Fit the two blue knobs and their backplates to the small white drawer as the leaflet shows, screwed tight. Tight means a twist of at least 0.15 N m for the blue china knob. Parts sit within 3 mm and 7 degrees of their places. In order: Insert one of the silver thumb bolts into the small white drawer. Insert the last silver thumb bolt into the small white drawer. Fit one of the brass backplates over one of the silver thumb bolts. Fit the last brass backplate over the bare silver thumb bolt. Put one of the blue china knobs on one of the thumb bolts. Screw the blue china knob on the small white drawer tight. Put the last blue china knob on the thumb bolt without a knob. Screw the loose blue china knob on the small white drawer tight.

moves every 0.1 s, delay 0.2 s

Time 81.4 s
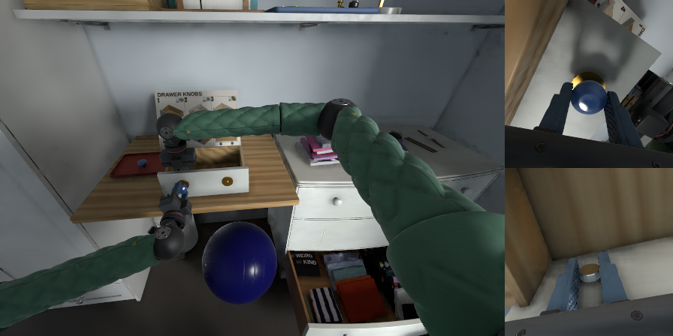C535 R438620396500600500599500513023e563552382 L439617384488500599470405497037e336619269

L502499500494500555500e492463521
L502499500493500557500
L501498500492500557500e496460523
L501499499492500558500
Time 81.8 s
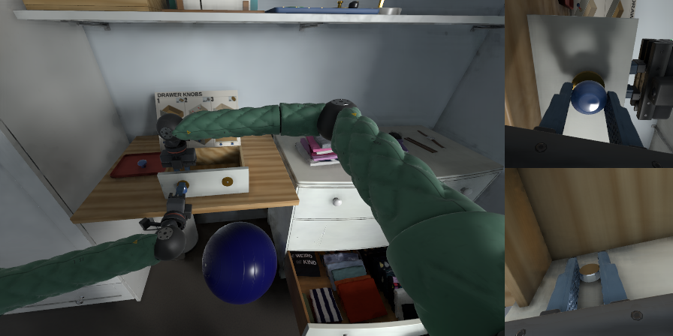C535 R438620396500600500599500513023e563553382 L440617384488499599539408504037e333605276

L501499499493500559500e499458523
L501499499493500557500
L501499500492499557500e504459524
L501498500493499557500e507458525
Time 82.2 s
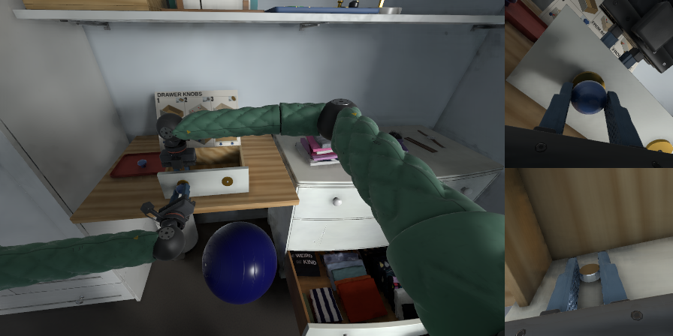C535 R438620396500600500599500513023e563552382 L440617383489500599594466510037e332588284

L501498500493499557500
L501498499493499557500e512456526
L501498499494499557500
L502497500494500557500e517451527
